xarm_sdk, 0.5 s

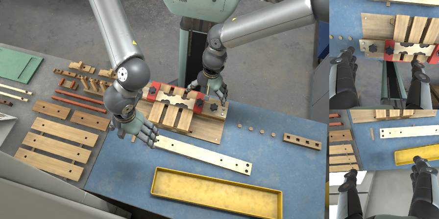R 654 -79 300, 0 0 -100, 0 100 0, 126, tips 0 -75 145, 23 74 147, 0 74 147, -23 74 147. L 377 117 187, 1 1 -100, -1 -100 -1, 126, tips 0 76 145, 23 -74 147, 0 -74 147, -23 -74 147. Base. Camera 898 125 1064, -42 -15 -90, -29 96 -3
right.set_servo_cartesian([653.6, -79.2, 299.9, -179.9, -0.1, -180.0])
right.set_gripper_position(850)
right.move_thumb(0.0, -75.3, 145.1)
right.move_index(23.0, 73.6, 146.7)
right.move_middle(0.0, 73.6, 146.7)
right.move_ring(-23.0, 73.6, 146.7)
left.set_servo_cartesian([377.5, 116.6, 186.6, -179.5, -0.4, -0.7])
left.set_gripper_position(850)
left.move_thumb(0.0, 75.7, 144.9)
left.move_index(23.0, -74.1, 146.5)
left.move_middle(0.0, -74.1, 146.5)
left.move_ring(-23.0, -74.1, 146.5)
base.move(0.0, 0.0, 0.0)

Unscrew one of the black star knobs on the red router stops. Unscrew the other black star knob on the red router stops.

right.set_servo_cartesian([590.5, -91.3, 275.5, -179.9, 0.0, -180.0])
right.set_gripper_position(752)
right.move_thumb(0.0, -64.0, 145.3)
right.move_index(23.0, 62.2, 146.9)
right.move_middle(0.0, 62.2, 146.9)
right.move_ring(-23.0, 62.2, 146.9)
left.set_servo_cartesian([376.3, 111.8, 181.7, -179.5, -0.4, -0.8])
left.set_gripper_position(755)
left.move_thumb(0.0, 64.2, 145.1)
left.move_index(23.0, -62.3, 146.8)
left.move_middle(0.0, -62.3, 146.8)
left.move_ring(-23.0, -62.3, 146.8)
